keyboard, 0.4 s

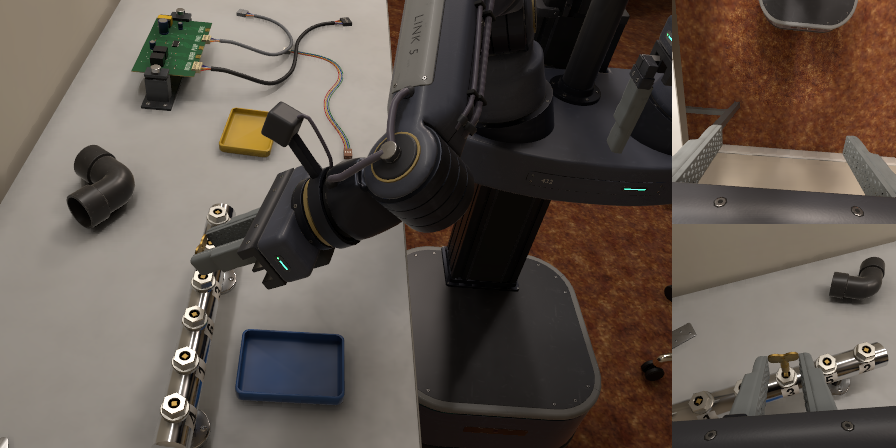R -76 459 437, -77 62 19, 25 1 97, 27. L 369 353 517, 0 100 0, 100 0 -2, 110. Camera 591, 6 69 72, 100 -9 0

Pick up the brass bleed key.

R> a1 f9 e1 x26
